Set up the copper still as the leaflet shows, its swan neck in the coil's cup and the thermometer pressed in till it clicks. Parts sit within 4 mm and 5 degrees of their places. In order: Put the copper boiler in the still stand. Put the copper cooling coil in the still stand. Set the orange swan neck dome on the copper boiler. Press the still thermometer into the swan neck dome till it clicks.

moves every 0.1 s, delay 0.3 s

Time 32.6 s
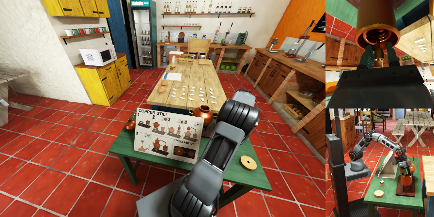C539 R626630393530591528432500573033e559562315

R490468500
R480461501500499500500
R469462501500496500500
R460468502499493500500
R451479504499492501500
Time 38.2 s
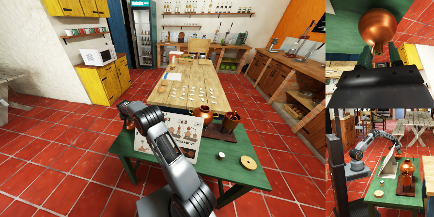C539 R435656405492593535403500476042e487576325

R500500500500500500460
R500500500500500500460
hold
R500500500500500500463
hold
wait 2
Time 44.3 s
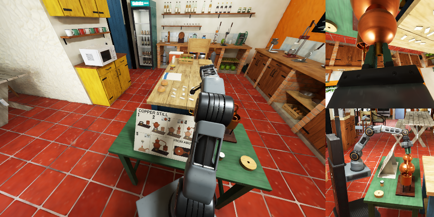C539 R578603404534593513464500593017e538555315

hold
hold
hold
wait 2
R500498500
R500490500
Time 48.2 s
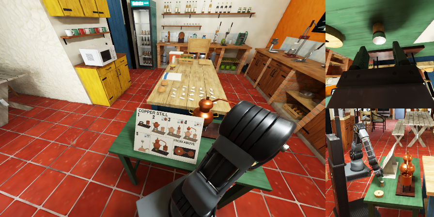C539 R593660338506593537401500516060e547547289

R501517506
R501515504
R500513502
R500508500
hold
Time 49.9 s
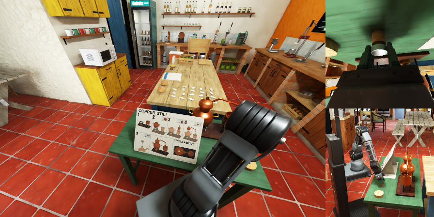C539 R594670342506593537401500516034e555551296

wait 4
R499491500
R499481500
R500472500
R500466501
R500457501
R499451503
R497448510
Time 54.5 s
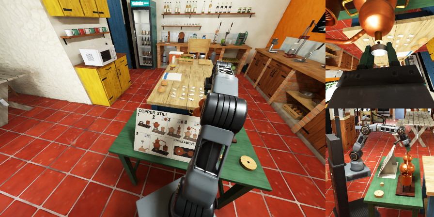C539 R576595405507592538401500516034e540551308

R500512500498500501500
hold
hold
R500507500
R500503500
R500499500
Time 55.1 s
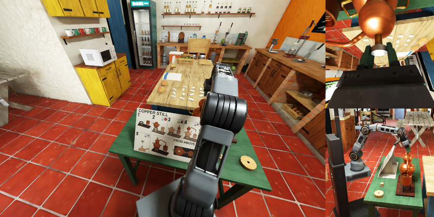C539 R576597406507592539401500516034e540551308

R500497500
hold
hold
hold
R500501500
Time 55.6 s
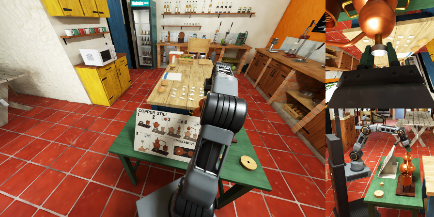C539 R576597405506593537401500516034e540551308

R500503500500500500516
R500503500
hold
hold
hold
hold
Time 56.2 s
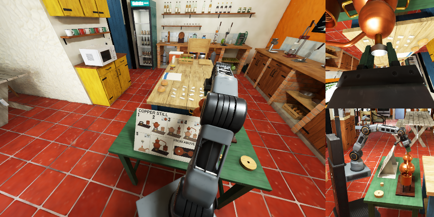C539 R576597405506593537401500516036e540551308

R500499499
R499492498
R498484494500500500510
R496477485
R493474474
R489479463
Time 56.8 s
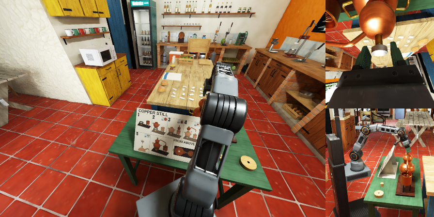C539 R576597405506593537401500516050e540551308

R486487456
R486492456
R488494461
R492496472
R495497481
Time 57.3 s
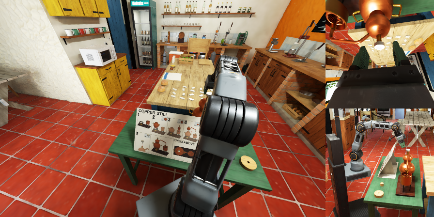C539 R571586390506593537401500516060e535545293

R497499491
hold
R500500500
hold
hold
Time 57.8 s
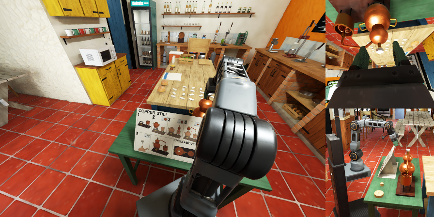C539 R567584377506593537401500516060e529543280

hold
hold
hold
hold
hold
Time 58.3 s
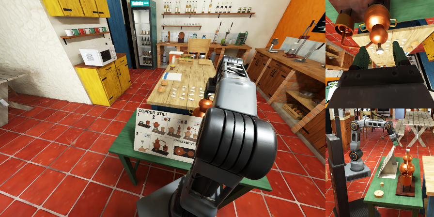C539 R567584376506593537401500516060e529543280

hold
hold
hold
hold
hold
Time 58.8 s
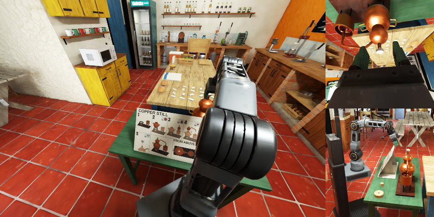C539 R567584376506593537401500516060e529543280

done
